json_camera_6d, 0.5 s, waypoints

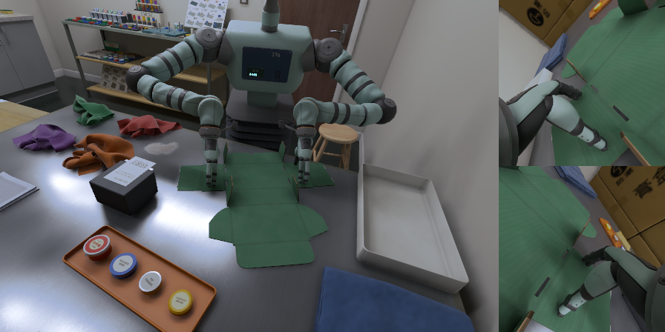R -115 24 784, -7 81 58, 4 59 -81, 81, tips 12 -10 103, 18 89 104, 3 90 105. L 166 18 824, -7 81 58, -4 -58 81, 81, tips 13 11 103, 18 -89 104, 3 -90 106. Base. Camera 509, 7 -80 -59
{"right": {"position": [-0.115, 0.024, 0.784], "rotation": [0.997, 0.031, 0.070, 0.038, 0.587, -0.808], "gripper": 0.081, "thumb": [0.012, -0.010, 0.103], "index": [0.018, 0.089, 0.104], "middle": [0.003, 0.090, 0.105]}, "left": {"position": [0.166, 0.018, 0.824], "rotation": [-0.997, -0.031, -0.074, -0.041, -0.585, 0.810], "gripper": 0.081, "thumb": [0.013, 0.011, 0.103], "index": [0.018, -0.089, 0.104], "middle": [0.003, -0.090, 0.106]}, "base": [0.000, 0.000, 0.000]}

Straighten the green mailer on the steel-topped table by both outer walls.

{"right": {"position": [-0.115, 0.033, 0.791], "rotation": [0.997, 0.030, 0.069, 0.039, 0.586, -0.809], "gripper": 0.081, "thumb": [0.012, -0.010, 0.104], "index": [0.018, 0.089, 0.104], "middle": [0.004, 0.090, 0.105]}, "left": {"position": [0.166, 0.026, 0.831], "rotation": [-0.997, -0.030, -0.076, -0.044, -0.582, 0.812], "gripper": 0.080, "thumb": [0.013, 0.011, 0.103], "index": [0.018, -0.089, 0.104], "middle": [0.003, -0.088, 0.106]}, "base": [0.000, 0.000, 0.001]}
